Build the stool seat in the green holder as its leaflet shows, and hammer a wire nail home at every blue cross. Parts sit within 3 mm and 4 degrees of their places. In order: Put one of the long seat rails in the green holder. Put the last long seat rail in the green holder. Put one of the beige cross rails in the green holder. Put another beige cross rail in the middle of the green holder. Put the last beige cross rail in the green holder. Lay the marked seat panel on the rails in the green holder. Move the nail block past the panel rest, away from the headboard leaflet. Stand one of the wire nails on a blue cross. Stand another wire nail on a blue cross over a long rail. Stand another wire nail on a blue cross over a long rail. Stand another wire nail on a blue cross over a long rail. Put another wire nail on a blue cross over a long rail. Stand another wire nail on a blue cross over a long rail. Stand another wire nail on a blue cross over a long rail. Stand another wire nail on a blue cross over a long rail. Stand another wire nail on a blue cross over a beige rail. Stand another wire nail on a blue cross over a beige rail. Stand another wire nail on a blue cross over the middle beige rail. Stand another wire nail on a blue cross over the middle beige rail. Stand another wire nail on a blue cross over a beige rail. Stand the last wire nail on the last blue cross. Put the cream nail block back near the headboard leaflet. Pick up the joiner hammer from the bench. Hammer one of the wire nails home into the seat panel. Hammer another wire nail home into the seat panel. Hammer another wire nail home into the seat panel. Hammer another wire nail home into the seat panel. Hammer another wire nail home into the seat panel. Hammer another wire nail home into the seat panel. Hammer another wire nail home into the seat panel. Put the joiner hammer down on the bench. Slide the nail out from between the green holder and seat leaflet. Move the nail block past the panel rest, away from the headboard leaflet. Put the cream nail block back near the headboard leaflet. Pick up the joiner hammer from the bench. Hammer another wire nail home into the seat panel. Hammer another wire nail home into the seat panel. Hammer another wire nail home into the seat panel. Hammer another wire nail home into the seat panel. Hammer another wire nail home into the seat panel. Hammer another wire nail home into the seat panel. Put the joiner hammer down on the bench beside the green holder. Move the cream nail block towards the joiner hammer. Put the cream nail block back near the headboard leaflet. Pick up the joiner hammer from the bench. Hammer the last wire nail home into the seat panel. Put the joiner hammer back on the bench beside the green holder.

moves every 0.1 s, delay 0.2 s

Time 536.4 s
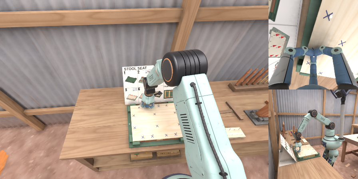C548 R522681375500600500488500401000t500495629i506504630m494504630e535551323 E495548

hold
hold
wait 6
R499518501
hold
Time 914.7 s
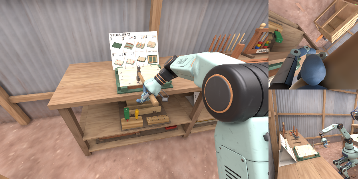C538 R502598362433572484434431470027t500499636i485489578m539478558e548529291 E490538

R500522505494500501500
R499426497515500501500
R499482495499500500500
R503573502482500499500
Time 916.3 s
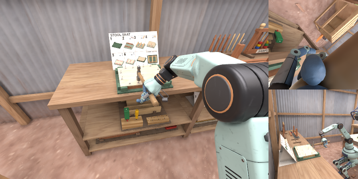C538 R502598362433572484433432470027t500499636i485490578m539478558e548529291 E490538

R500520505495500501500
R498428497515500500500
R499482494500499499500
R503572502483500499500
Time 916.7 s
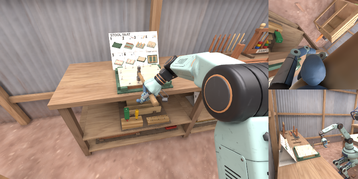C538 R502604362433572482433430473027t500499636i485489578m539478558e548530290 E490538

R500521506495500501500
R498427497515500501500
R499481494500500500500
R503572502484500499500
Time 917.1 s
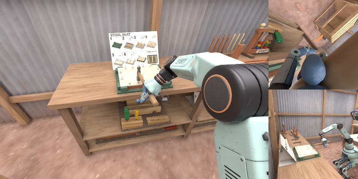C538 R502598362432572484434431470027t500499636i485490578m539478558e548530291 E490538

R500522506495500500500
R498426497515500500500
R499483494500499500500
R503574503483500499500
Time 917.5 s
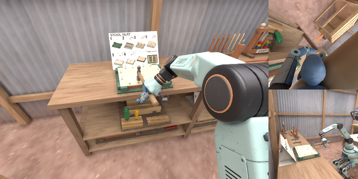C538 R502598362433572484434431471027t500499636i485490578m539478558e548529291 E490538

R501537507491500500500
R499443500512500500500m441529460
hold
R500496501498500500500
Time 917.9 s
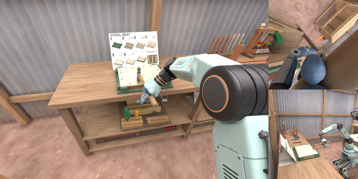C538 R502602362433572482433431472027t500499636i485490578m539478558e548531292 E490538

R500522505494500500500
R501521502496500500500
R501514499498500500500
R501509500
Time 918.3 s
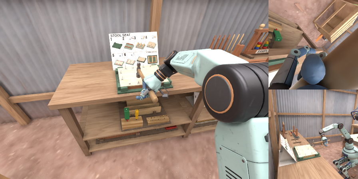C538 R502599363433572480433430474027t500499636i485489578m539478558e548529291 E490538

R501505501501500500500
R501503500
R500502500
R500500500
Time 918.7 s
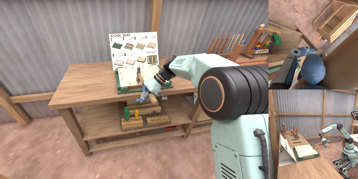C538 R502604363433570478434429476027t500499636i485489578m539478558e548532294 E490538

hold
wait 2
R500501500
R500503500
R501502500
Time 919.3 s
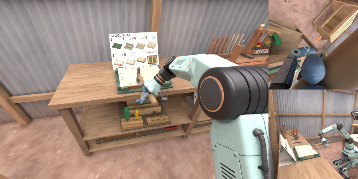C538 R502604363433571478434429476027t500499636i485489578m539478558e548532294 E490538

hold
R500500500
hold
hold
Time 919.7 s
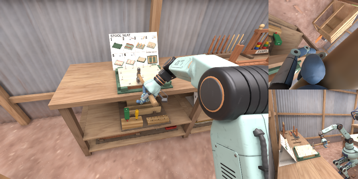C538 R502605363433571478434429475027t500499636i485489578m539478559e548532294 E490538

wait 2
R499457497509500500500
R498433495514499500500
R501506496500500499500
R503586502483501499500
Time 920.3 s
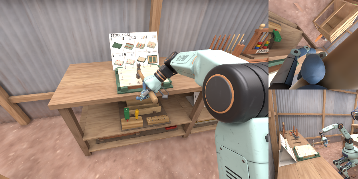C538 R502599362432571481434430473027t500499636i485489578m539478559e548529290 E490538

R500522504496500500500
R499429496515500500500
R498484496499499500500
R503573502483500499500i530524442
